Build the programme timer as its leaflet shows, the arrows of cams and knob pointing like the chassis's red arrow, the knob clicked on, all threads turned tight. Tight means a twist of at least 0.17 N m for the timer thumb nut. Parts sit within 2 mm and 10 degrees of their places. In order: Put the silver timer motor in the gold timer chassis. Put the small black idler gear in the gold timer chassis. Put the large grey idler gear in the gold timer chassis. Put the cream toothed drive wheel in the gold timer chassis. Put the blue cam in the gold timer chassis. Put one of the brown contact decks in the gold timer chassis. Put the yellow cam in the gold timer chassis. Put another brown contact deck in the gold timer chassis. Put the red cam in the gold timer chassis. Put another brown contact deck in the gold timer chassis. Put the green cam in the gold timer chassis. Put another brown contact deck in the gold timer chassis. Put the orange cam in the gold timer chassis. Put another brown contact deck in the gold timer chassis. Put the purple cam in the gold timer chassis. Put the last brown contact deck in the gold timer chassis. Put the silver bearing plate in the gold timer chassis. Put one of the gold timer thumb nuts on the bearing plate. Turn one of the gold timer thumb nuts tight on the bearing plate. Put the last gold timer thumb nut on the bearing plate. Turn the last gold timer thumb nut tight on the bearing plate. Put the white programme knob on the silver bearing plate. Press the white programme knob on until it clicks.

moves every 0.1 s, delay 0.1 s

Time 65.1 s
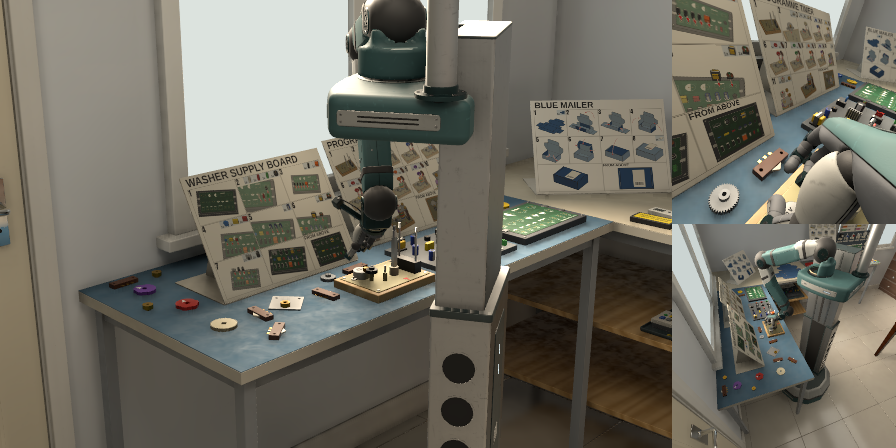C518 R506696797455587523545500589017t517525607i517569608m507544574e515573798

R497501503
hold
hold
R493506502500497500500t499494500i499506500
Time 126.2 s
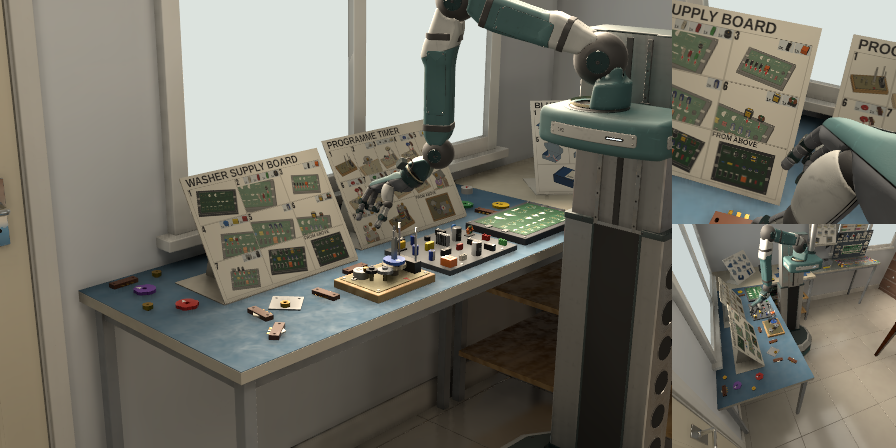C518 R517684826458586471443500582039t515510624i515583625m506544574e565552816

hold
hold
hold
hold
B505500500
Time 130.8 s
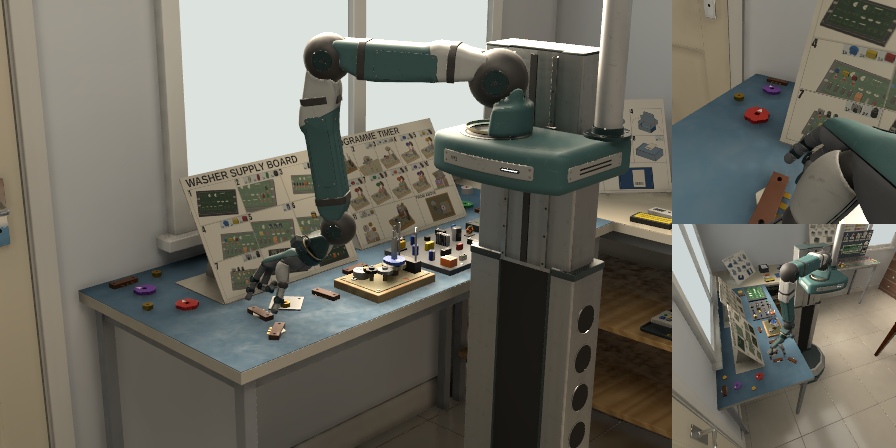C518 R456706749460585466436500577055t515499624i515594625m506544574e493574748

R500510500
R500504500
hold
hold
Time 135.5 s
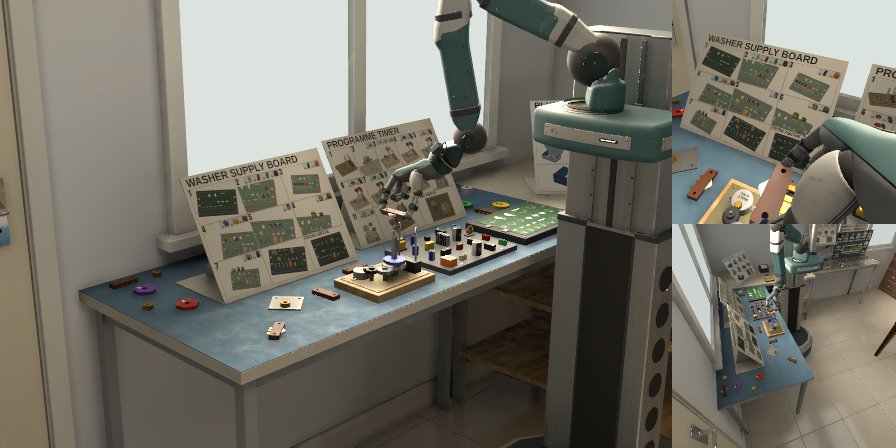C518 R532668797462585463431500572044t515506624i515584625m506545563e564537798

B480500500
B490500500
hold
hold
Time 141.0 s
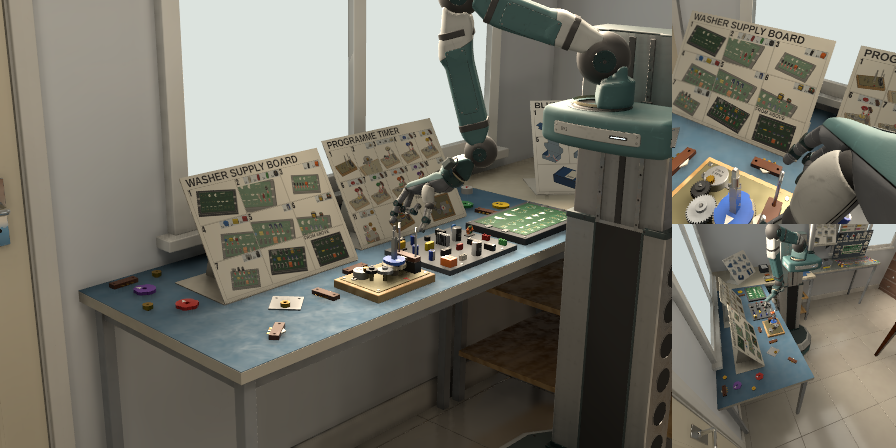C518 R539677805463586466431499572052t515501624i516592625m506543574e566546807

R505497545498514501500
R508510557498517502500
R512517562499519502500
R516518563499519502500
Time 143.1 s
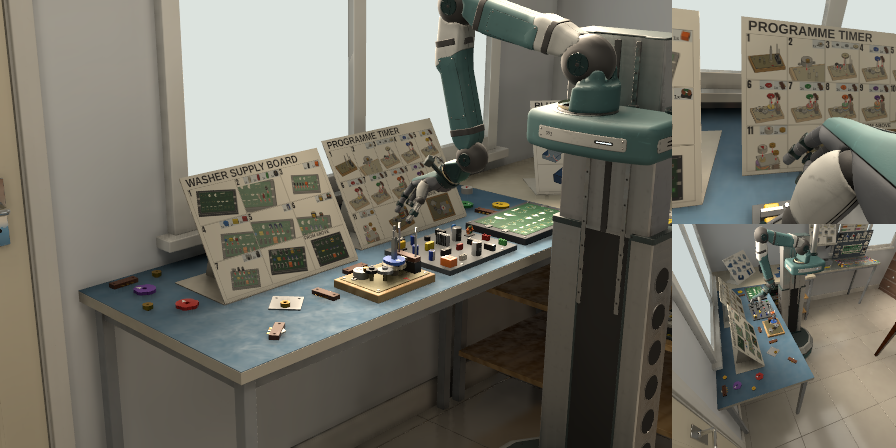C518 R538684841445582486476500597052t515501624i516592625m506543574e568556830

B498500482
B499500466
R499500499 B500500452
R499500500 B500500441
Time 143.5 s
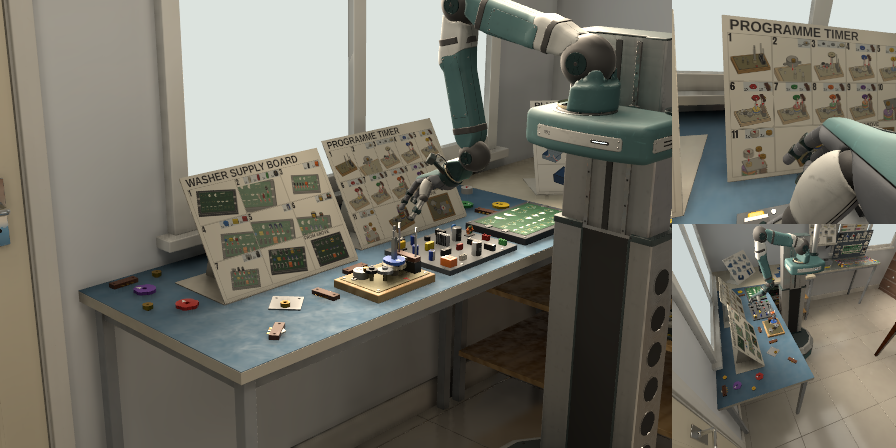C518 R543684849444582490482500598052t515501624i516592625m506543574e570556834

B500500433
R501500501 B500500427
B500500425
B500500427
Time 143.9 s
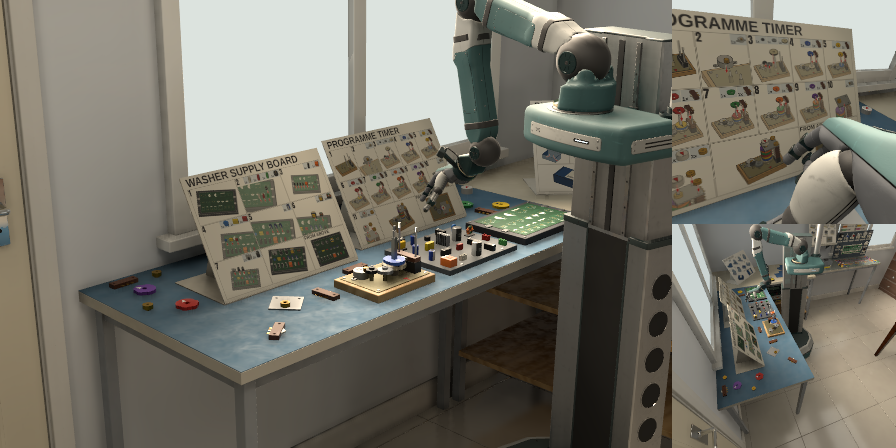C518 R557684868443582501503500600052t515501624i516592625m506543574e580556847

B500500432
B500500438
B500500449
B500500462
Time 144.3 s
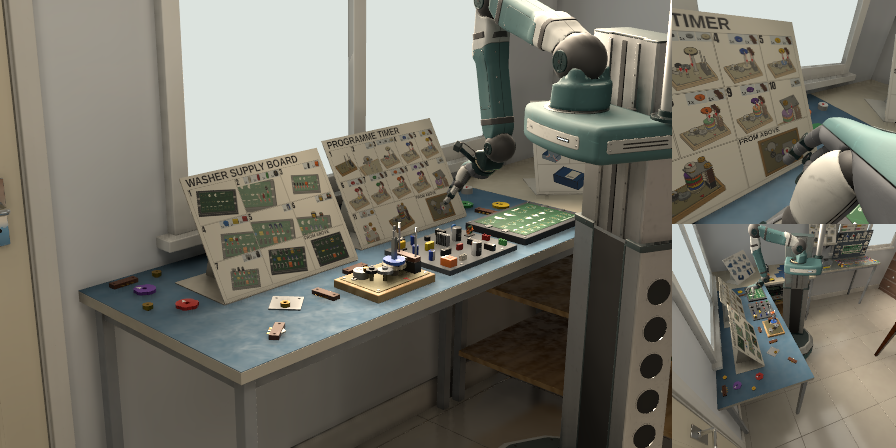C518 R574684883444582512522500598052t515501624i516592625m506543574e593556858

R500500500 B500500477
B500500490
R499500499
hold
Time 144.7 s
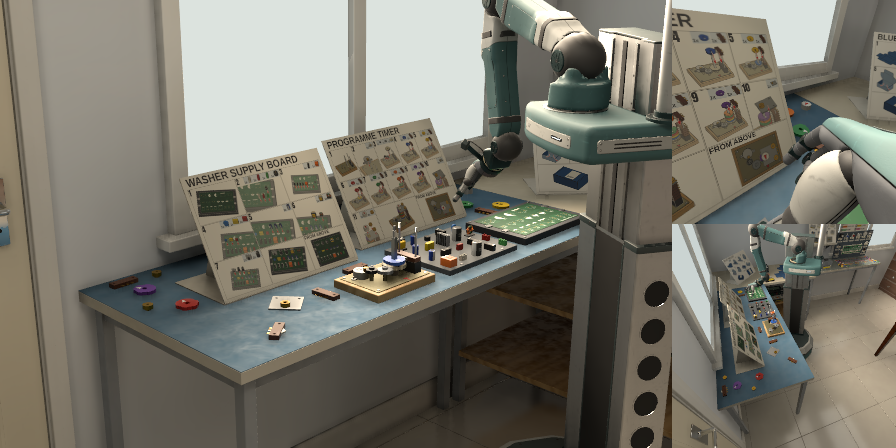C518 R579684887445582516528500596052t515501624i516592625m506543574e599556862

hold
hold
R506501510500502500500t500505500i500495500
R513503521500505500500
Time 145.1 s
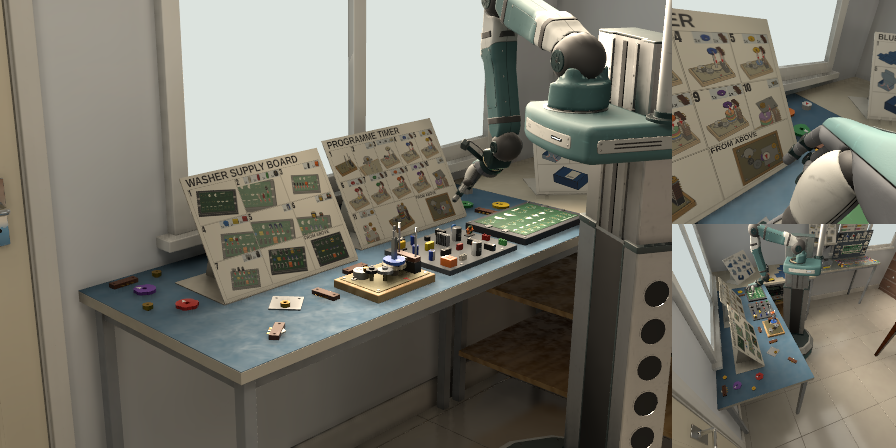C518 R579684887445582516528500596051t515501624i516592625m506543574e598556862

R522505533500508500500t500502500i499500500
R530506541500510500500t500505500i500496500m500500499
R536506545500511500500t499500500i500499500m500500501
R540506545500511500500t500504500i500495500m500500499
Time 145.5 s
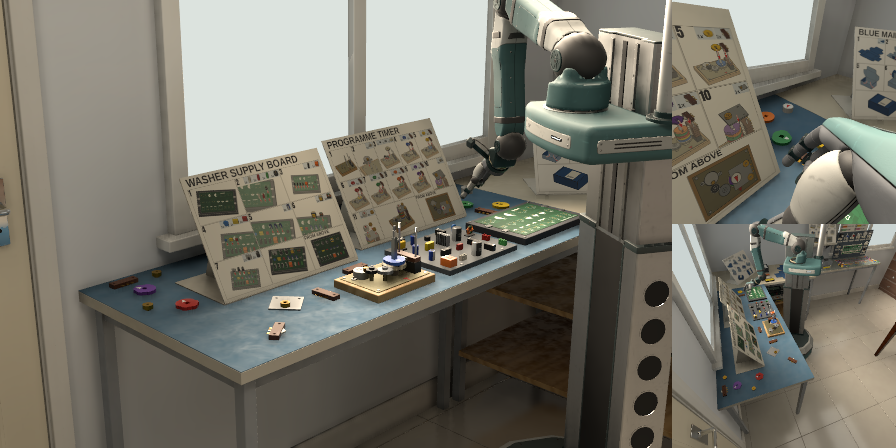C518 R589687902447582522539500592044t516506624i515587625m506543574e606557865

R544506544500511500500t499500500i500501500m500500501
R548506542500511500500i500501500
R550506539501511500500t500499500
R551506536501511500500
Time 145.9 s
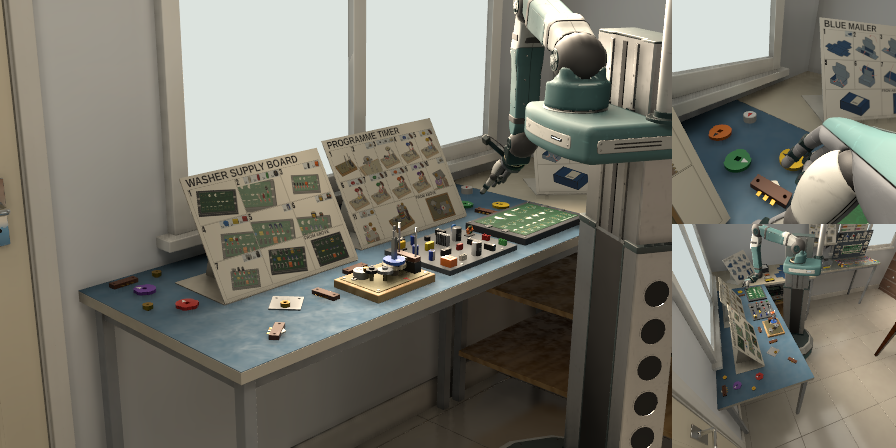C518 R607689921451582530554501584043t515507624i515587625m506543575e619560868

R550506532500510499500
R547505528500509499500
R537503520500507500500
R526502512500505500500
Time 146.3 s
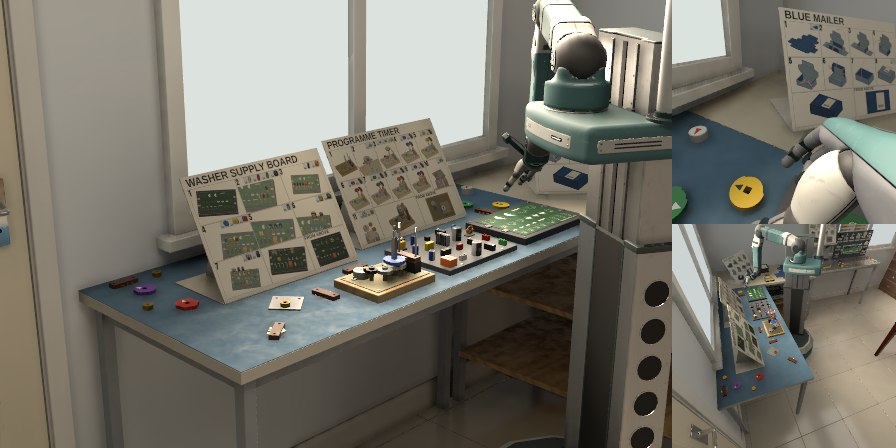C518 R627692934456582537565500576044t515507624i515587625m506543575e631565870

R514501506
R506501502
hold
hold
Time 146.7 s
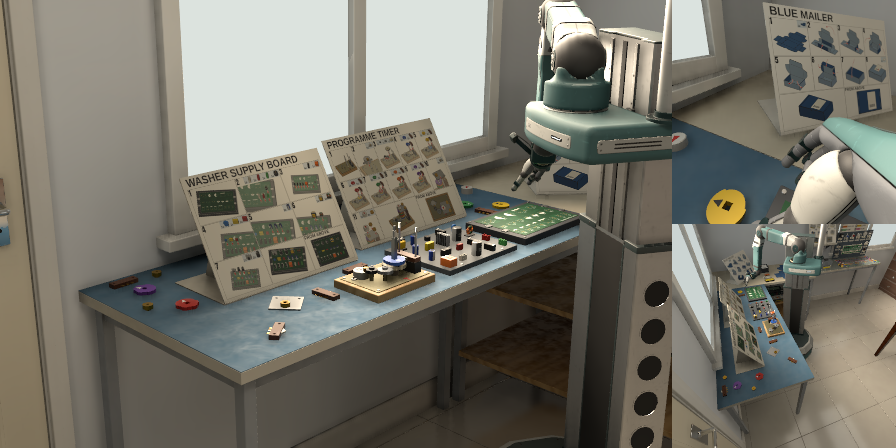C518 R632692937457582538567501574044t515507624i515587625m506543575e635566870

hold
hold
R500499500
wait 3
R493506505501499501500t500502500i500498500m500500499
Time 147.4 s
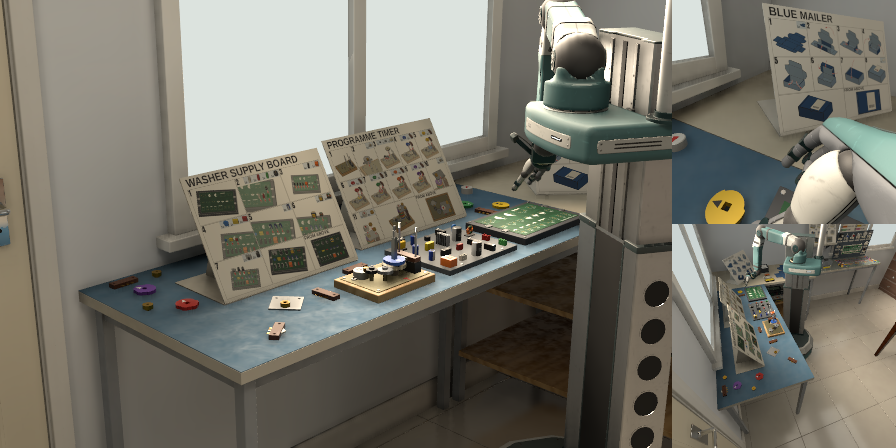C518 R632692937457582538567500574044t515507624i515587625m506543575e635566870

R485512510502498501500t500506500i500494500m500500498
R477519516502497502500t500501500i500498500m500500499
R473523519502497503500t500506500i500494500m500500499
R477524516502498502500t500499500i500501500m500500501
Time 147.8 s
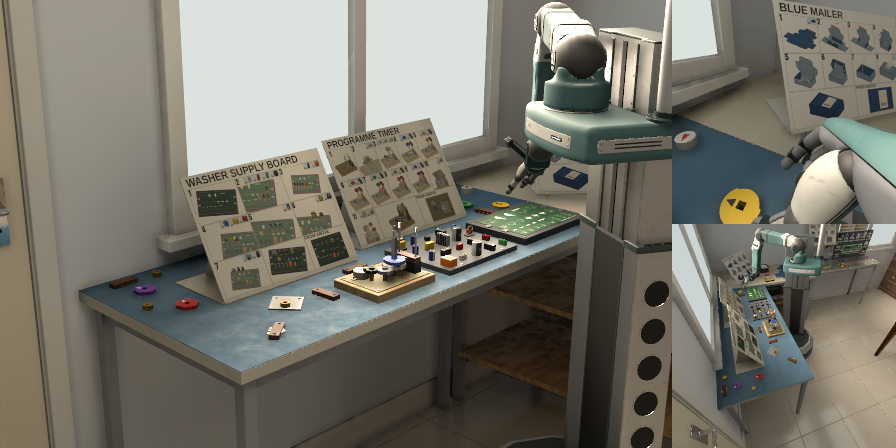C518 R626697941455580539565500576038t515510624i515583625m506543573e632572871

R484523510502498502500
R493521505
R498518502
R500511500
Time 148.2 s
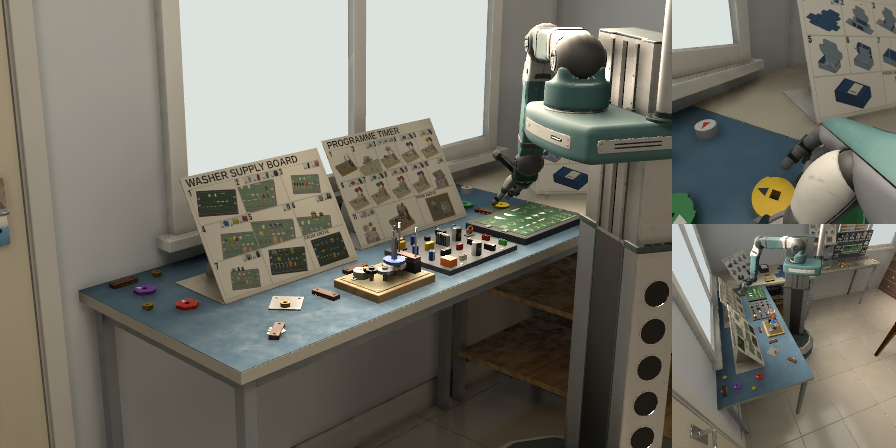C518 R619707946452578539563500577039t515510624i515584625m506543574e628584871

R500504499500500500500
hold
hold
Rt500505500i500495500
hold
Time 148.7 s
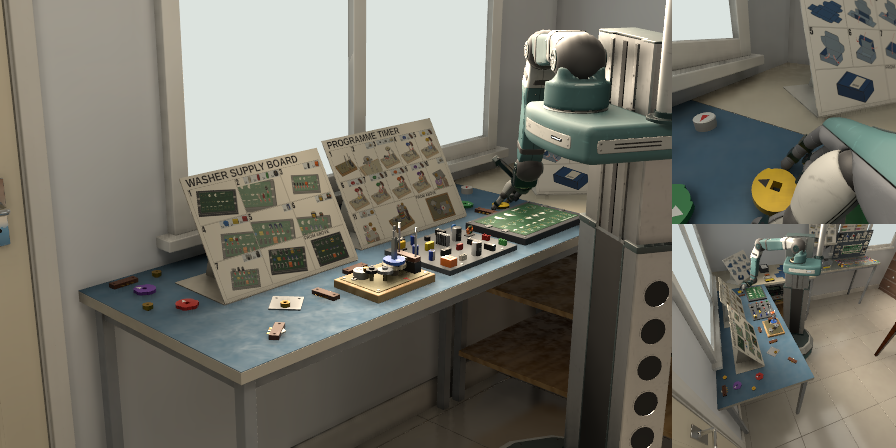C518 R619709946452578539563500577039t515510624i515584625m506543574e628587871

Ri500495500
Rt500504500i500495500
Ri500495500
Rt500503500i500495500
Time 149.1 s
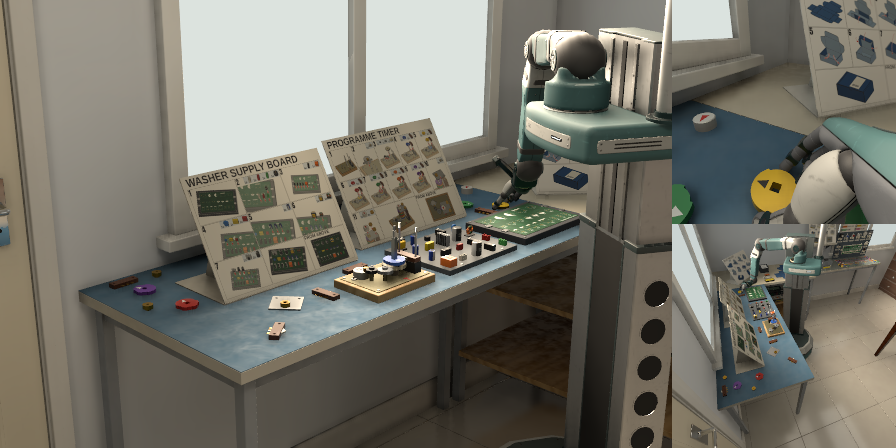C518 R619709946452578539563500577031t515514624i515578626m506543574e628587871

Rt500501500i500498500
Rt500502500m500500498
R500500501498498498500t500504499i500497499m500500497
R500499502496495494500
R499499502493491490500m500500498
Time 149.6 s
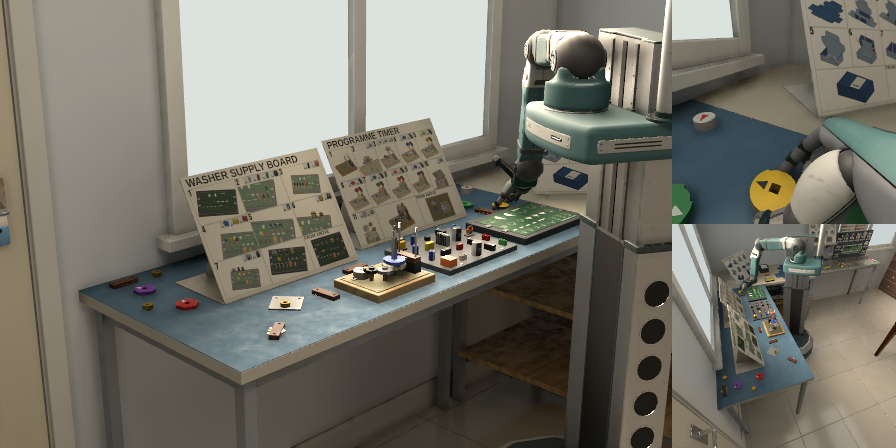C518 R619709946453579538563500578030t515515625i515576626m506544573e628587871

R498498502491488487500
R498498502491485486500
R498498503492484485500
R498499502493483485500
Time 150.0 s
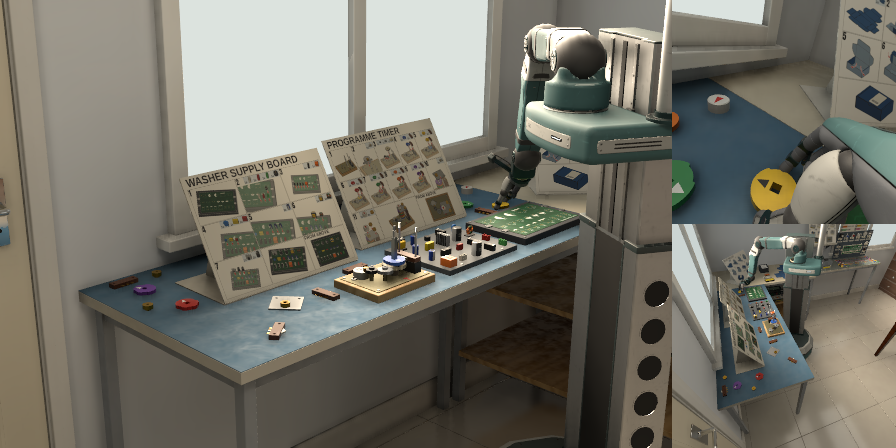C518 R618709946463590521549499587029t515516624i515576625m506544571e627583871

R498499502494483486500
R498499501495482486500
R498499501497482486500
R498499501498482486500
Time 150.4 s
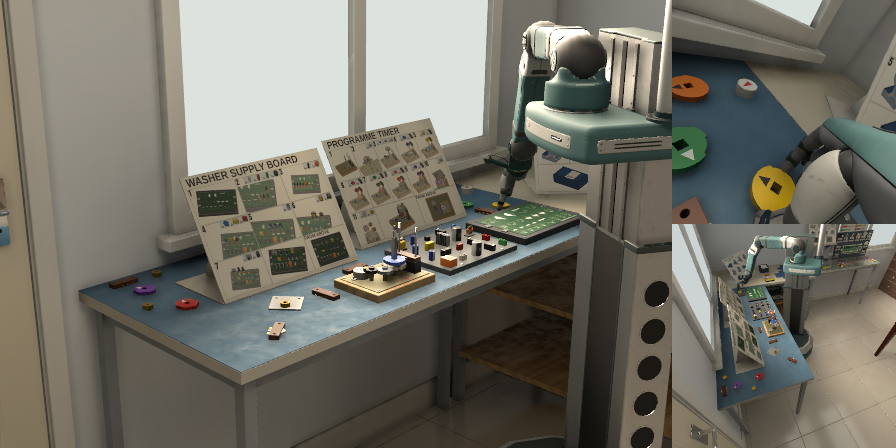C518 R618709946480598505525500597029t515516624i515576625m506544571e626582871

R497499501498481486500
R497499500499481487500
R497500500501482487500
R498501499501484489500
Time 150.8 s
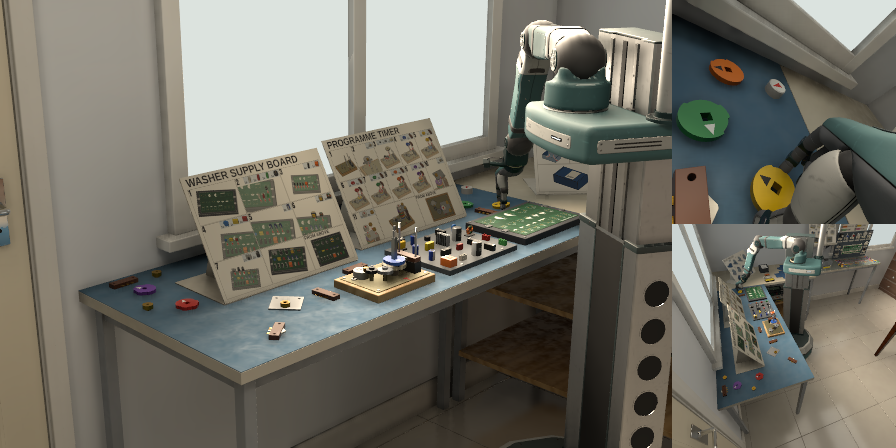C518 R618709947499600500498500600029t515516624i515576625m506544571e625581871

R499501499501488491500
R499500499501492494500
hold
hold
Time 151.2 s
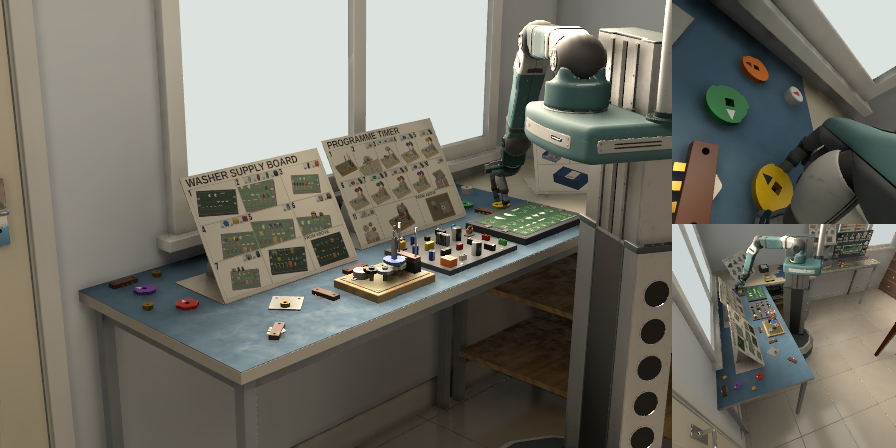C518 R618709946512599503479500598029t515516624i515576625m506544571e624581871

hold
Rt499501500i500498500
Rt501500500i500499500
Rt500498500i500502500
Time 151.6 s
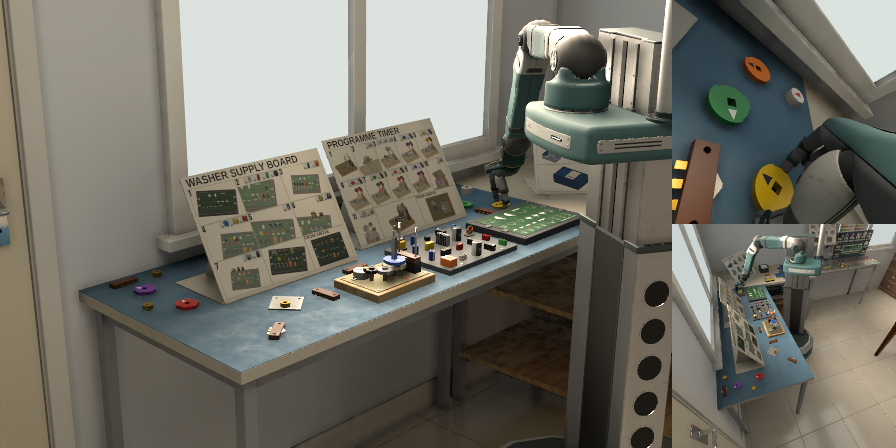C518 R618709946513599503478500598029t515516624i515576625m506544571e624581871

Rt500496500i500504500
Rt500493500i500508500m500500501
Rm500500502
Rm500500503
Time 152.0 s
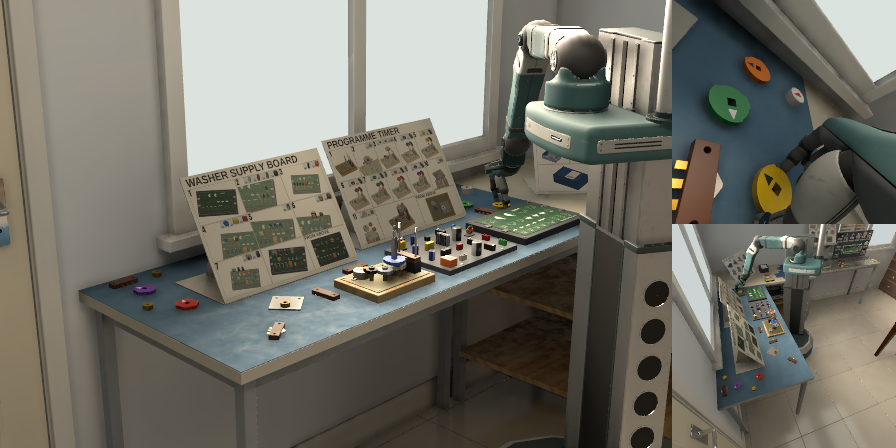C518 R618709946513599503478500598037t515511624i515582625m506543571e624581871

hold
hold
Rm500500501
R500500500500503502500
R501500501499508506500
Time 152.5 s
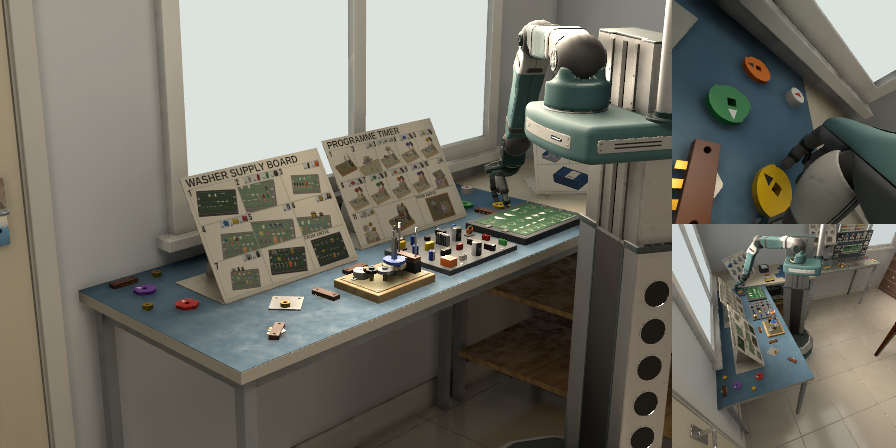C518 R618709946513599503478500598041t515508624i515585625m506543574e624581871

R502500501498515510500
R503500500499521515500
R504500500500526518500
R504500499502528520500
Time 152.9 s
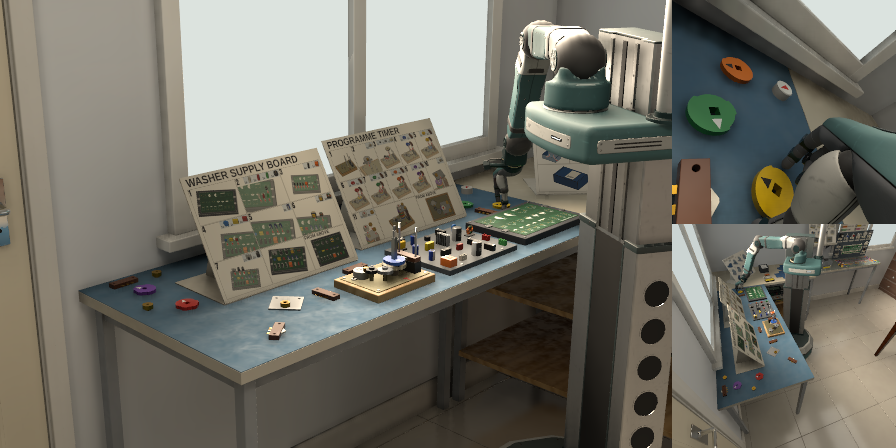C518 R618709946495600500503500600042t515508624i515585625m506543574e625582871

R503501498505528521500
R503501498507527521500
R503502497509525521500
R503502497511523521500
